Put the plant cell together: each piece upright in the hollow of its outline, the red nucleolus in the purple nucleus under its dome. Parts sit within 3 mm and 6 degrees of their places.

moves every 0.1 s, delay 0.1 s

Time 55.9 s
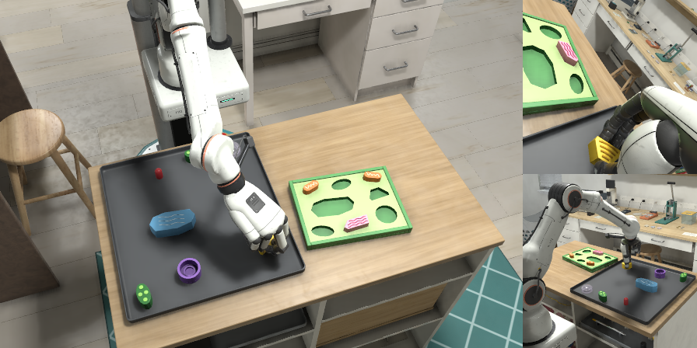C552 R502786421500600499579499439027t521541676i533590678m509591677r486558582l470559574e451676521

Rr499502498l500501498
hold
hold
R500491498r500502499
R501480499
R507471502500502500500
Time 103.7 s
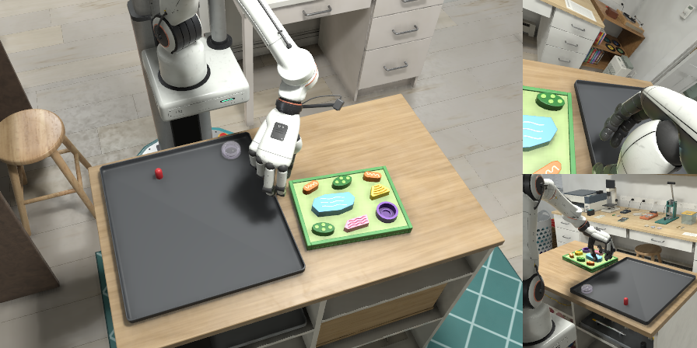C552 R507771458501600499451500413031t522540677i534593678m509593678r486557593l470556584e458662552

R438502514501529502500t500503500i500496500m500497500r500500501l501500501
R437502514502529502500t500504499i500499499m500498499l501500500
R437502515502529501500t500508498i499497499m499496499r500501497l501500497
R438502515501529501500t500501500i499500500m500499500r500500499l500499500
R439502515501529502500t500503499i500498500m500498500r500500498l500500499
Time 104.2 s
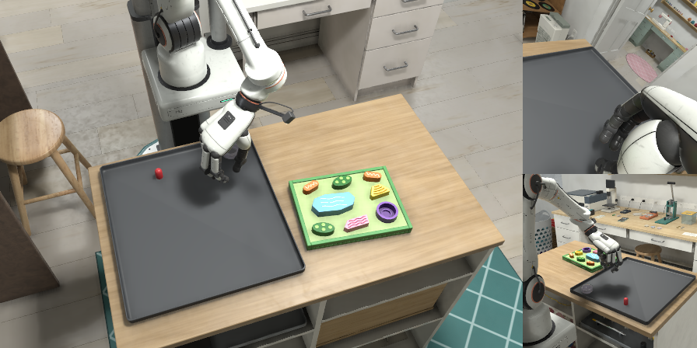C552 R476771465502600499416501446020t522547676i533589677m509588677r486557592l470556583e451659556

R438503515501529502500t501506499i500496500m500497499r500500496l500501497
R439502514501529502500t500497501i501500501m500501501r500500502l500500501
R443502514502527502500m500502501r500500503
R449502512501524502500m500503501r500500503l500500503
R462502508501518502500i500501500r500500501l501500501
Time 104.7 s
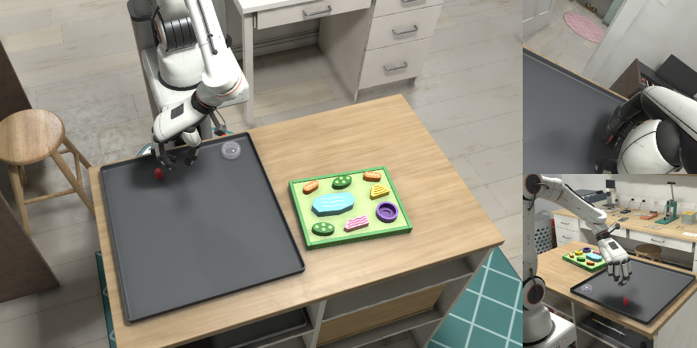C552 R443772473502600499400502496022t522545677i534588678m509588678r486557593l469555584e444658558

R477502505501512502500
R490502501
R497501499
hold
hold
